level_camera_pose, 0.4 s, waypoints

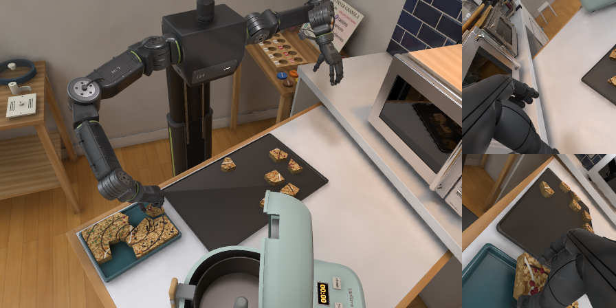R -205 935 684, 1 100 0, 85 0 53, 30, tips 13 9 104, 12 67 105, 6 37 54, -8 35 48, -18 35 44. L 374 694 1109, -1 100 -1, -53 0 85, 81, tips 13 10 103, 18 -89 104, 3 -90 105, -11 -90 102, -24 -88 86. Base. Camera 991, 3 71 71, 100 -5 0
R449734421501600500585500553030t500500500i500500500m500500500r500500500l500500500 L594674527499600499447500585081t500500500i500500500m500500500r500500500l500500500 B500500500

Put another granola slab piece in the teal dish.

R449736421501600500584499554015t500508499i501492499r500499501
